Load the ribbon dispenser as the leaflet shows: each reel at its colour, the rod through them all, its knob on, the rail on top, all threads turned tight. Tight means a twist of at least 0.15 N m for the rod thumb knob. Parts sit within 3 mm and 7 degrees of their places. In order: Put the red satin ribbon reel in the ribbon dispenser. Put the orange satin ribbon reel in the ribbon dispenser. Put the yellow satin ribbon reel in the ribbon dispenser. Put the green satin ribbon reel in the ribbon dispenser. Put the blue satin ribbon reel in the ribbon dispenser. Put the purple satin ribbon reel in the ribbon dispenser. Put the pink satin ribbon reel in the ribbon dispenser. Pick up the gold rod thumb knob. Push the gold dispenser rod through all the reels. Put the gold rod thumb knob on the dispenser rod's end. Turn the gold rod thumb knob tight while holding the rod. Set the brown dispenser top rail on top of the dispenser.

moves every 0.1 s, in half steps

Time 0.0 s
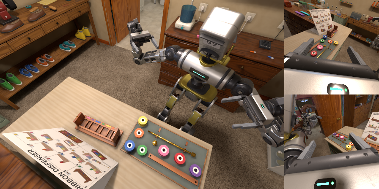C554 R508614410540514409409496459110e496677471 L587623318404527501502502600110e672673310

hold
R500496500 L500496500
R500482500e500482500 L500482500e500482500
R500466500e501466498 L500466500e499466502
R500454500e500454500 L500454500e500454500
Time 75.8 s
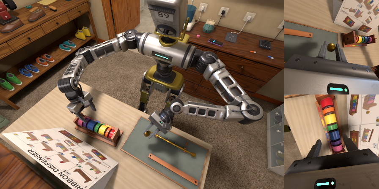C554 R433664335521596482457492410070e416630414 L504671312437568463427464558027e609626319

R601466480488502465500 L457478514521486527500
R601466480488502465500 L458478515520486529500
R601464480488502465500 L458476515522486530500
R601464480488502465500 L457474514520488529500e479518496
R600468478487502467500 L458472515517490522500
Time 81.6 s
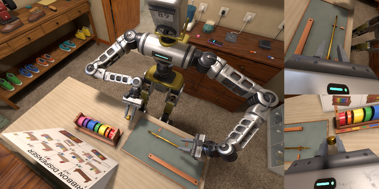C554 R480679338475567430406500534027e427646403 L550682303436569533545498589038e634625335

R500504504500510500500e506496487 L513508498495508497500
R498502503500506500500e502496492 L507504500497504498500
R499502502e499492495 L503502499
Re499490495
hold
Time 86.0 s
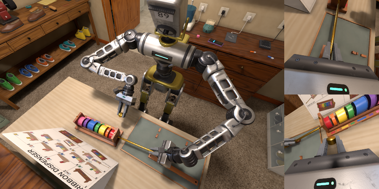C554 R467678343471567431418520554027e419640414 L511691297434570527539500592010e606632319

R442492519488526474500e472492574 L491498504
R442492519488524474500e476486574 L489498503
R441490520489524475500 L485498505
R439492519489526475500 L484498507
R439492519488526474500 L486498508
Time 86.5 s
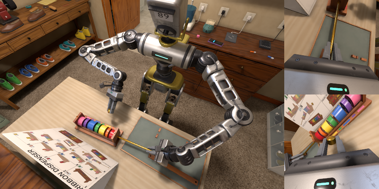C554 R451676348471566431441544567027e413637434 L508691299434570527539500592010e604633318

R439492519488524474500 L487500506
R442490519489524475500 L490498505
R442492519489526475500 L493498503
R439492519488526474500
R439492519488524474500
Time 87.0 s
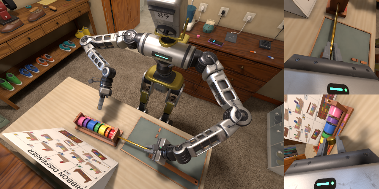C554 R435674353471566430471563572027e412630452 L505691300434570527539500592010e602633318

R439492519489524475500
R439490519489526475500
R439494517489526475500
R435498514489524475500
R429506509487524476500
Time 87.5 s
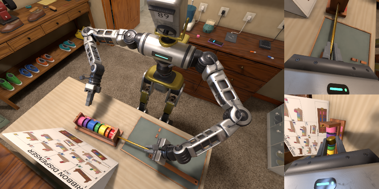C554 R418672358471566431504573568027e414623464 L505691300434570527539500592010e602633318

R423516500487524476500
R420536485491518480500
R424552468493512489500 L498500499
R434566455496506495500
R448568450498502499500
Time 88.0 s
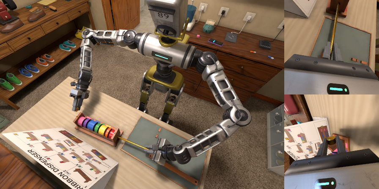C554 R398683352471564429525577559027e413627460 L505691300434570527539500592010e602633318

R479550454e494534447
R506532464499500502500e498524461
R515514476
R512506488
R505502496
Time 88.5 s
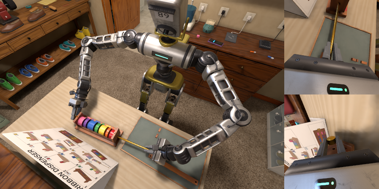C554 R397691344470564429525577559027e413633452 L505691300434570527539500592010e602633318

hold
hold
hold
R516498493 L496498502
R526498488 L492498505
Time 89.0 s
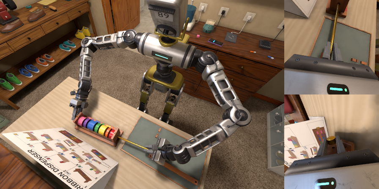C554 R399691343470564429525577559027e413634451 L504691300434570527539500592010e602633318

R525498489 L490498505
R515500495 L491498504
R507500497 L491498504
L492498502
L496500502
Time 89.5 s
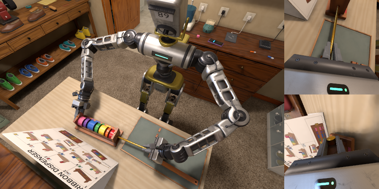C554 R402691342470564429525577559027e413635450 L502691301434570527539500592010e600633318

hold
hold
L500498500
hold
hold
R503498499
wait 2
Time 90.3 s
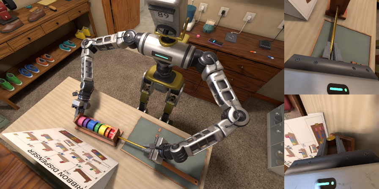C554 R402691342470564429525577559027e413635450 L502691301434570527539500592010e600633318

L493500503
L484500507
L470498515
L458498519
L443498524
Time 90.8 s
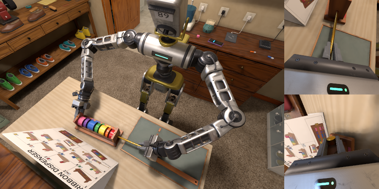C554 R402691342470564429525577559027e413635450 L494691304434570527539500592010e596633317

L438500525
L434500528
L436500529
L436498529
L437498527
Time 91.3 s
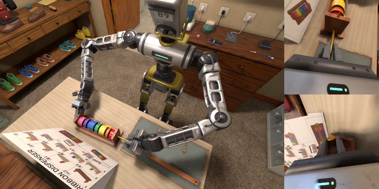C554 R402691342470564429525577559027e413635450 L477691312434570527539500592010e581634316

L446500523
L459500517
L475500511
L487500506
L493500503
